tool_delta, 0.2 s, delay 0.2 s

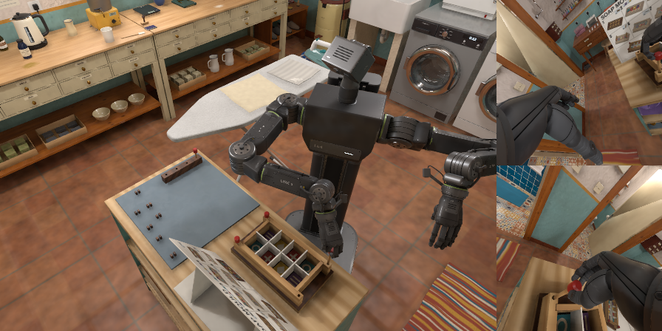R 248 944 582, 1 100 -3, 26 -3 -97, 14, tips 13 26 104, 20 52 105, 5 52 105, -8 36 47, -18 35 43. L 519 819 566, 0 100 0, 38 0 93, 81, tips 13 10 103, 18 -89 104, 3 -90 105, -11 -90 102, -24 -88 86. Base. Camera 1936, -1 70 72, 100 2 0

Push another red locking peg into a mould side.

R501499507500500500486t500508498i499497499m500495498r500500500l500500500 L500500500500500500500 B500500500
